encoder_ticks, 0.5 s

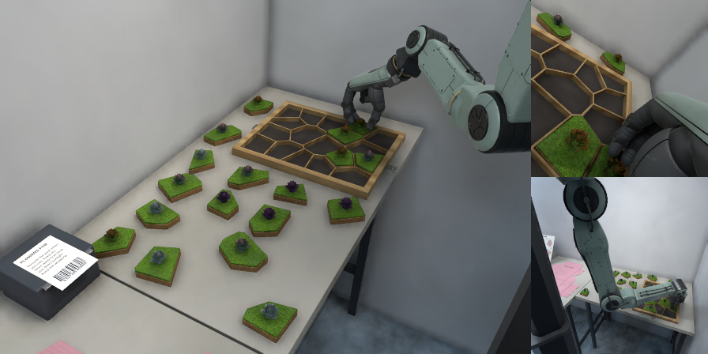R joints 17 3 93 24 -67 -43, 568 -57 45, 0 0 -100, 93 36 0, 31, tips 20 30 148, 31 80 150, 8 80 150, -14 51 69. Torso joints 771. Base. Camera -337 622 671, 73 -33 -59, -40 -92 2
2244,2077,3103,2319,1287,1564,31,20,30,148,31,80,150,8,80,150,-14,51,69,771,0,0,2048

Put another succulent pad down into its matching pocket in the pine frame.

2245,2076,3118,2317,1275,1569,43,20,27,148,30,90,150,8,87,150,-14,48,79,771,0,0,2048
